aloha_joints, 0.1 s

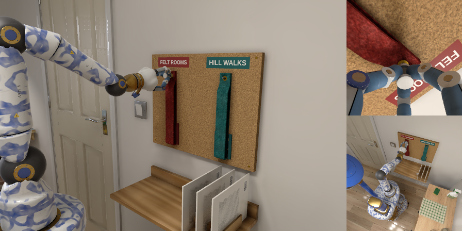R joints 18 -6 11 127 -13 -37 -3, 604 -33 493, 100 1 8, -8 25 96, 8, tips 0 -11 146, 10 6 145, -11 6 145. Torso joints 517. Base. Camera -174 -738 554, 74 64 -21, 65 -76 0
[0.316, -0.107, 0.187, 2.225, -0.224, -0.645, -0.045, 0.05, 0.000, -0.011, 0.146, 0.010, 0.006, 0.145, -0.011, 0.006, 0.145, 0.517, 0.000, 0.000, 0.000]

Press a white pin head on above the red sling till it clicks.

[0.315, -0.089, 0.189, 2.208, -0.219, -0.645, -0.052, 0.00, 0.000, 0.005, 0.136, -0.011, -0.004, 0.131, 0.011, -0.006, 0.130, 0.517, 0.000, 0.000, 0.000]
